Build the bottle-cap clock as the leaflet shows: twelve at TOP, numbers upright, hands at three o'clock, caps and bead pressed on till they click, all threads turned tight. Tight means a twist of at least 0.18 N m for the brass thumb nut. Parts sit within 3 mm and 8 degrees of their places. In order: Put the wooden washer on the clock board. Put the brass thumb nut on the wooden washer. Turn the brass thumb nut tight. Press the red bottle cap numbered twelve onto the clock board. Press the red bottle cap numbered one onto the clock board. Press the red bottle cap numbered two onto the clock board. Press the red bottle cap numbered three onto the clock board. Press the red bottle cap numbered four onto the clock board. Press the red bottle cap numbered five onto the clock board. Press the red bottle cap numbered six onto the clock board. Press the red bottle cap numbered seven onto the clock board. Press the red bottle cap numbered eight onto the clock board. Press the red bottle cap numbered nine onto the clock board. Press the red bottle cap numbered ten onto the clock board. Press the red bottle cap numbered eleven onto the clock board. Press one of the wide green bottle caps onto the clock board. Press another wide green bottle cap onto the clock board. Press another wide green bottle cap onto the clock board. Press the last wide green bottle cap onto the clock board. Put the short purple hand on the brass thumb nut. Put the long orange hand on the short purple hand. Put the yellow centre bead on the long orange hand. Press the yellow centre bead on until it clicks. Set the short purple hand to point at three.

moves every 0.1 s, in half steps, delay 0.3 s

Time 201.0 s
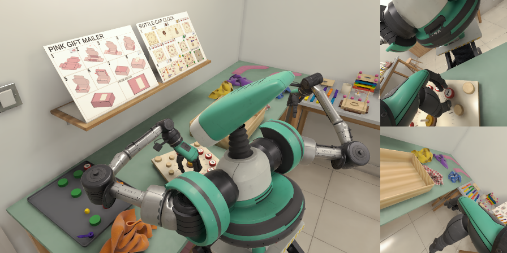C533 R624656522499600500512500599096t515488623i521606624m504606625r487607622l472604602e650658437 L491686445500600500404500527031t515477624i523430625m506431625r490457556l478459551e428646385

L389506510501428498500l501501504e496502418
L390506514504428495500r500500502e501502423
L389506516506430493500r500500502e505502433
L387504518509430492500
L388504520511428491500r500499501
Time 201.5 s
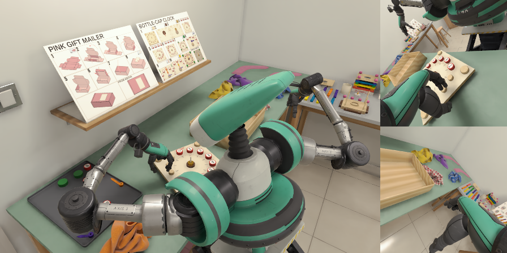C533 R624656522499600500512500599096t515488623i521606624m504606625r487607622l472604602e650658437 L462684446501600500408501461037t515479624i524428625m506428625r490461564l479461558e424644360

L390506522513428491500
L391508523514428494500
L393512525516428496500
L394520528515428498500e504498485
L396526530513428499500
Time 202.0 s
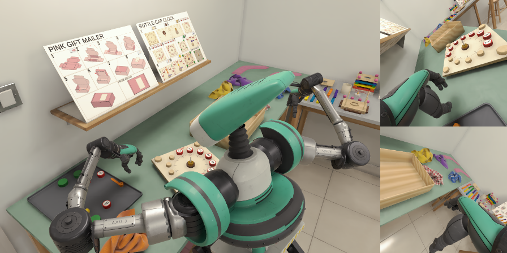C533 R624656522499600500512500599096t515488623i521606624m504606625r487607622l472604602e650658437 L432686451507599511452512413037t515479624i524428625m506427625r490460566l479461559e426646345

L397526533512428503500
L400526536507428504500
L400518538505428504500
L404510537503428503500
L413502535501428504500
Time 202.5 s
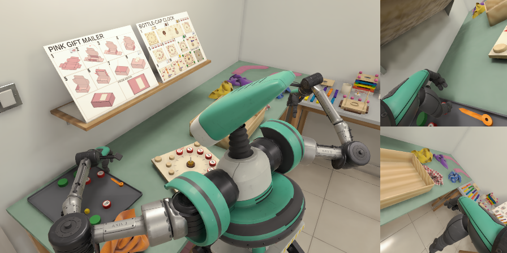C533 R624656522499600500512500599096t515488623i521606624m504606625r487607622l472604602e650657436 L403691458496597524517524404037t515479624i524428625m506427625r490460566l479461559e426646342

L431504530499430504500e494504577
L454508522499434504500e497502574
L475506514499448504500
L491504508499464504500
L499500504499480502500
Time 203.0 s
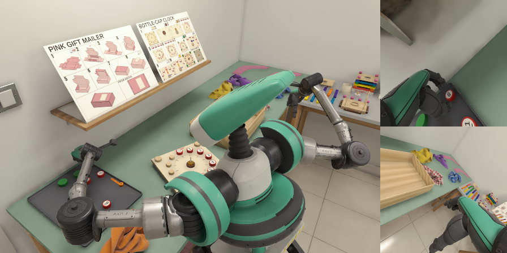C533 R624656522499600500512500599096t515488623i521606624m504606625r487607622l472604602e650657436 L378694465481596519571527435037t515479624i524428625m506427625r490460566l479461559e424648358

L503500503498490501500
hold
hold
L500500500500500500500
hold
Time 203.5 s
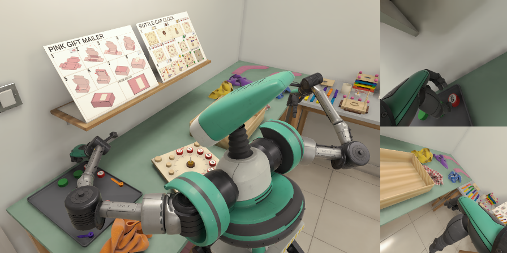C533 R624656522499600500512500599096t515488623i521606624m504606625r487607622l472604602e650658437 L374696467475596512587528459037t515479624i524428625m506427625r490460566l479461559e425649368

hold
L504502501496500493500
L505508504494500484500
L501512502491500479500
L499516502490500478500
L497516503489500480500
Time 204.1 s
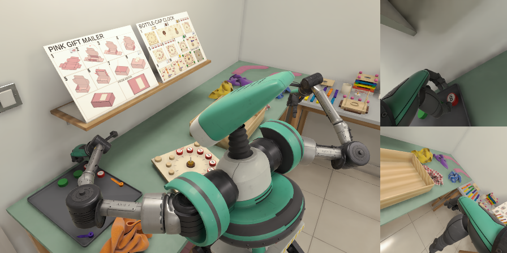C533 R624656522499600500512500599096t515488623i521606624m504606625r487607622l472604602e650658437 L375696467479597510588523459037t515479624i524428625m506427625r490460566l479461559e425649369

L497516503491500481500
L498512499494500486500
L498508499496500493500
hold
hold
